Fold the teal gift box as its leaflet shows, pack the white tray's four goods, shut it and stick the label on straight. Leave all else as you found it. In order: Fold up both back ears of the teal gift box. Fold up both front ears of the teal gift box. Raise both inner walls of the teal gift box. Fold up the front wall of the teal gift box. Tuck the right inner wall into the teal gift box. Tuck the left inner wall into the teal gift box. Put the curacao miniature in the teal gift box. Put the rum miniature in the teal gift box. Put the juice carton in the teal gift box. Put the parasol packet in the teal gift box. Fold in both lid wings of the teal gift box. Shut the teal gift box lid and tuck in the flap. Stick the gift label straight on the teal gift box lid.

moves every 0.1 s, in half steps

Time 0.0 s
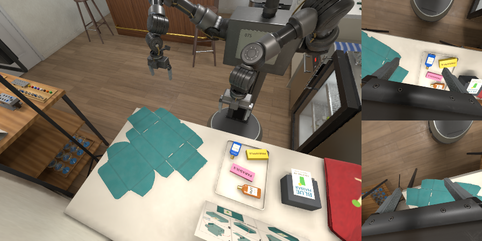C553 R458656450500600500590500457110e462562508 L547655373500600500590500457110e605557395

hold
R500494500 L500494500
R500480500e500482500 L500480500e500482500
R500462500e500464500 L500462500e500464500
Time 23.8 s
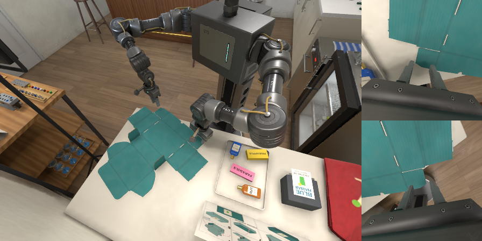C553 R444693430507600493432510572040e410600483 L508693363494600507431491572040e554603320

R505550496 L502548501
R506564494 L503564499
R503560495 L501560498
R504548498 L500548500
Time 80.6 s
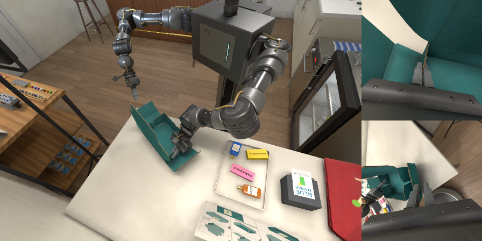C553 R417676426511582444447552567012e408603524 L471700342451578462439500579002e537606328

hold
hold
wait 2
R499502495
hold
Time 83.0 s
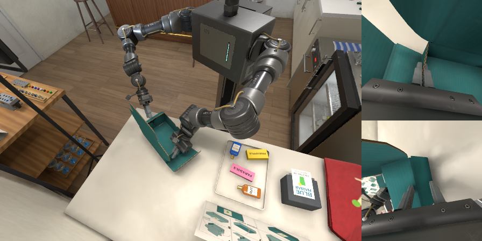C553 R438688399520571432454568558040e408619503 L471700342451578462439500579002e536605329

R526502459500500500500
R521504468509498508500
R514508476520498514500
R508512486527500520500e508454417
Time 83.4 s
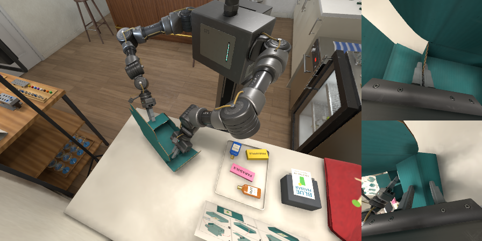C553 R443688393518575436452563561040e409618493 L471700342451578462439500579002e536605329

R502510492533500523500
R500510493531500522500
R498508492521500516500
R497506494
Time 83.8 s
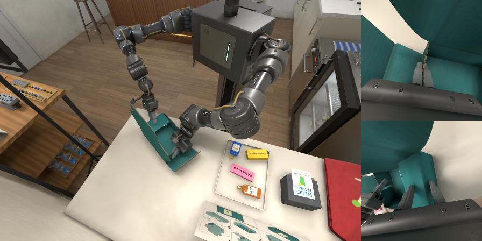C553 R444689393506587451444543571040e412609478 L471700342451578462439500579002e536606329

R496504495
hold
hold
R499508495514500508500
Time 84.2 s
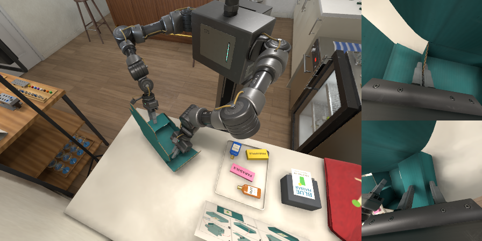C553 R444689393505587451444543571040e412609477 L471700342451578462439500579002e536606329

R500512493526500519500
R502516492533500526500
R502518492533502526500
R501522494533502523500
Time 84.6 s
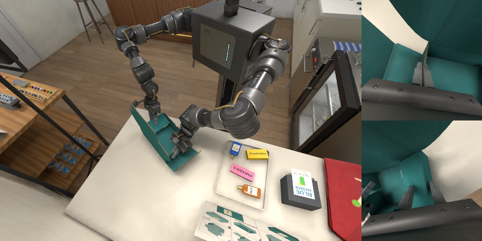C553 R444691392491595469439520577040e419602461 L471700342451578462439500579002e536606329

R500530493531500522500
R495544493521500516500
R492558491507500511497
R488560489498500508509
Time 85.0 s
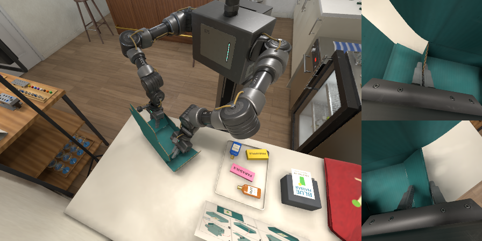C553 R444697392479596483439500579041e428604447 L471700342451578462439500579002e536606329

R486554488494500506500 L502532501
R491536488
R495518493499500502500
hold
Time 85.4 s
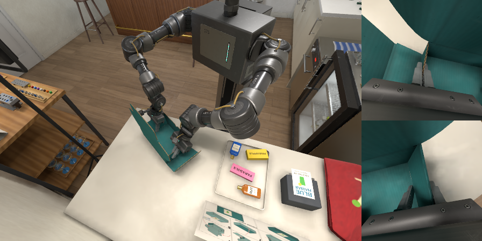C553 R442704391476595481438500579040e429609447 L471700342451578462439500579002e536606329

hold
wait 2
R494504499500500500493
R492504502e494496506
R490504506e493496508
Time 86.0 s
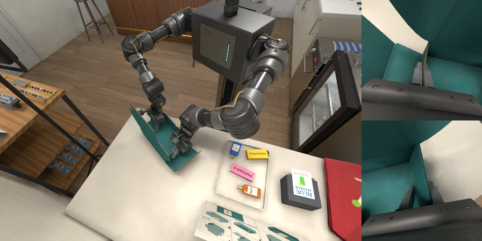C553 R442704391476595481438500579035e428608447 L471700342451578462439500579002e536606329

R490504506500500500493e493494508
R488502509
R488502509500500500493
hold
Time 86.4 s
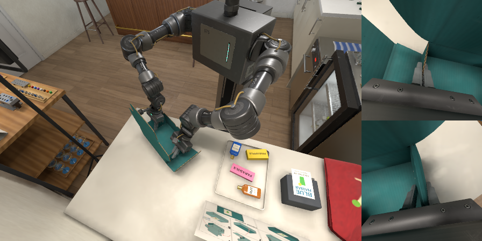C553 R441704392476595480438501578024e427608448 L471700342451578462439500579002e536606329

R491502504503500499493
hold
R493502500502500501493
hold
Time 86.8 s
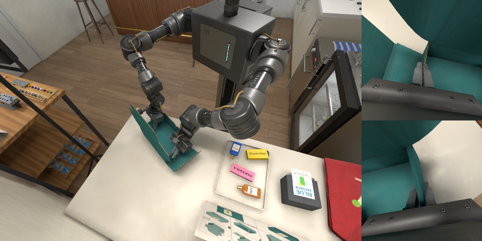C553 R440704393476595481438500579015e427608449 L471700342451578462439500579002e536605329

R497500498500500500494
hold
R498502496500500500496
hold
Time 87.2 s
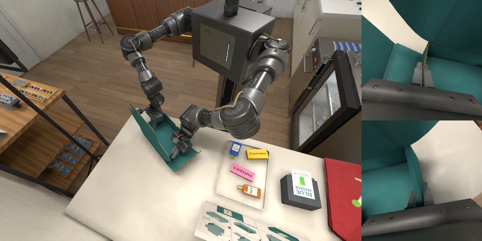C553 R440704394476595481438500579009e426608449 L471700342451578462439500579002e536605328

hold
R499510495
R499520495
R499528495
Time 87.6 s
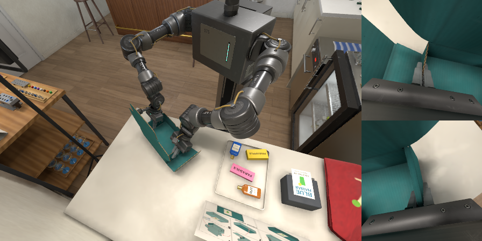C553 R440704394475595480438500579009e426608449 L471700342451578462439500579002e536606329

R499538495
R499544495
R499550495
R499550495
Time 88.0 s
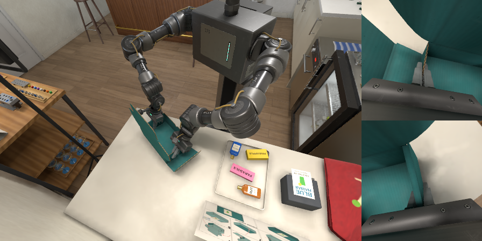C553 R440706394476595481438500579009e427609449 L471700342451578462439500579002e536606329

hold
hold
R498536492 L502524501498500503512
R498528492 L500518500
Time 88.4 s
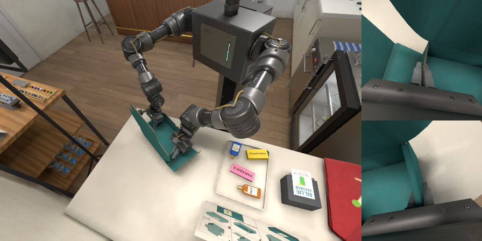C553 R440706394477596482438500579009e427610449 L472700342451579462439500579012e536606329

R498520492 L500510500
R498514492 L498500496495500504500
L499486497495500504500
L500470500499500502500
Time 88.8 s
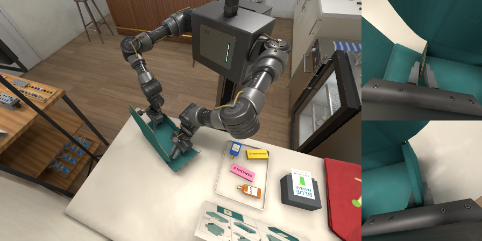C553 R440706393477596482438500578009e427609449 L472698342451579462439501579014e536605329

L510448506505500496500
L521432512510500490500
L530426508516500488500e532426488
L532430500524500491500e560430477
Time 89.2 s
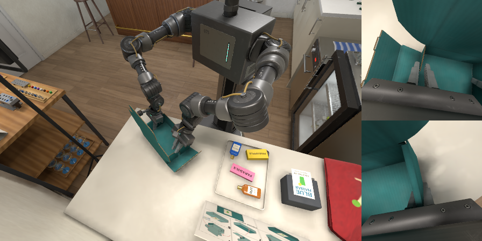C553 R440706393477596482438500578009e427609449 L477684344456584469439498579014e540593327

R497514498498502503500 L531440486531502495500
L530448476535504499500
L531452470536504502500
L532456468537504503500
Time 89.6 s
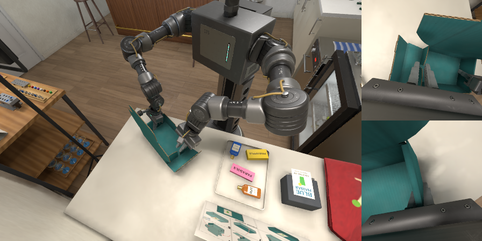C553 R440706393477596482438500578009e427609449 L483673340456589490440479578014e560586320

L537470459536504505500
L544486447534504506500
L552506438529504505500
L554518434526504508500
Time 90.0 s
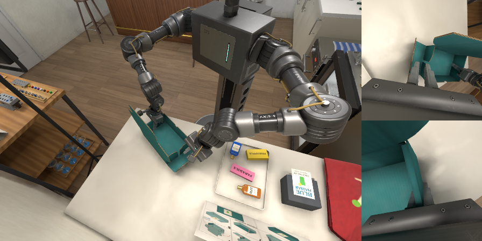C553 R440706393477596482438500578009e427610449 L493671329453587511444460572014e582590315

L554526434526504508500
L550524437523504508500e564526500
L533516459513502505500
hold
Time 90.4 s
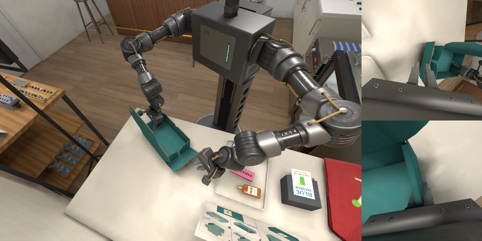C553 R440706393477596482438500578009e427610449 L502674319449583523448448568014e595596314

hold
hold
hold
L498544499503500502526
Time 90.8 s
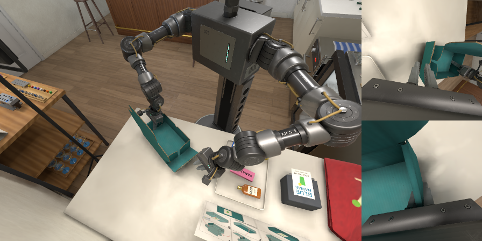C553 R440706393477596482438500578009e427610449 L502675319449583523448449568014e595596314

L496584500507500504500
L494604503510498506500
L487594511508498507500
L476574530506498506500
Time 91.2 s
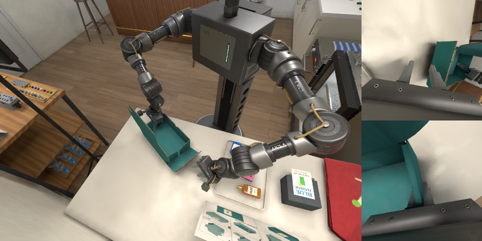C553 R440706393477596482438500578009e427610449 L500694321446579527449443564040e593606314

L462548545
L457510551503500502500e463506500
L458476549e470488499
L457462551504500505500
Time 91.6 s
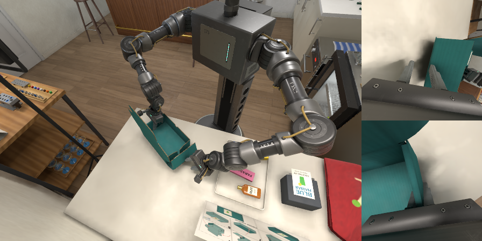C553 R440706393477596482438500578009e427609449 L492694331444578529450440563040e586609314

L455468555508500507500
L454478556512500507500
L455486555514500508500
L457492551511500509500
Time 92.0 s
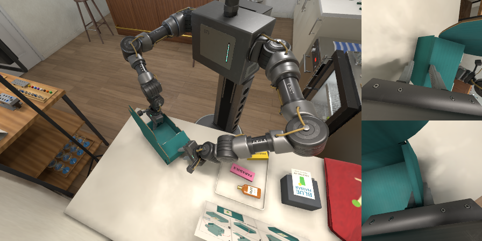C553 R440706393477596482438500578009e427609449 L483689342439572535453433558040e582611314

L462496545
L469500533498502499500
L475504527492502493500
L482510520482500483500e441472506
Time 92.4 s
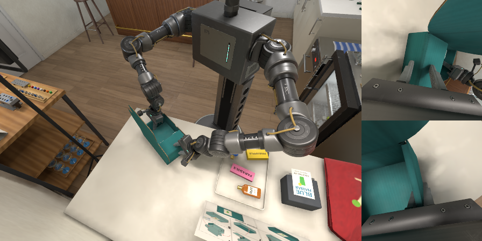C553 R440706393477596482438500578009e427610449 L478689349440573533453435559040e576612315

L490510510474500478500
L494510503468500475500
L497508501470500476500
L498508499479500484500
